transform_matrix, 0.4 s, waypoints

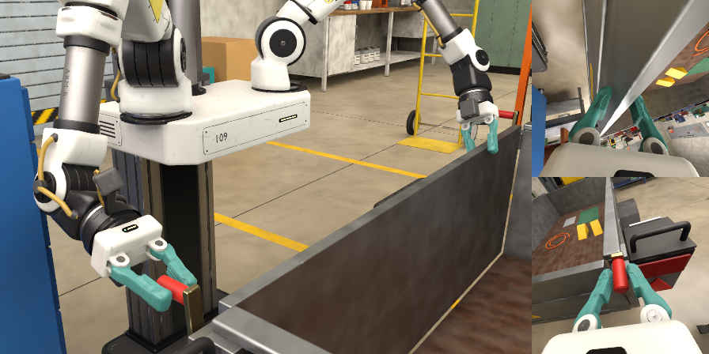R 441 -476 336, 94 -1 -34, 0 -100 1, 17. L 485 317 315, 40 -42 -81, 90 1 43, 24. Camera 823 -780 627, -61 72 -33, 77 64 0
right matrix: 0.341 -0.005 0.940 0.441 0.010 -1.000 -0.009 -0.476 0.940 0.013 -0.341 0.336; gripper: 0.017
left matrix: 0.174 0.901 0.398 0.485 0.905 0.012 -0.425 0.317 -0.388 0.434 -0.813 0.315; gripper: 0.024

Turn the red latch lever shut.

right matrix: 0.345 -0.001 0.938 0.441 0.213 -0.974 -0.080 -0.465 0.914 0.228 -0.336 0.335; gripper: 0.000
left matrix: 0.204 0.879 0.431 0.490 0.905 -0.002 -0.425 0.319 -0.373 0.477 -0.796 0.315; gripper: 0.000
